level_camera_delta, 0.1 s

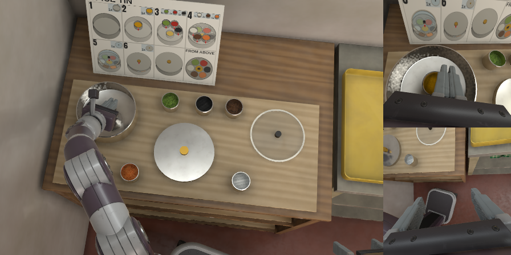R 420 1144 41, -19 90 39, 98 18 7, 94. L -236 1312 480, 24 70 67, 94 0 -33, 4. Base. Camera 1423, 1 96 29, 100 -1 0

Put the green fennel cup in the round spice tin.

R500500500500500500500 L546491509500514500503 B500500500
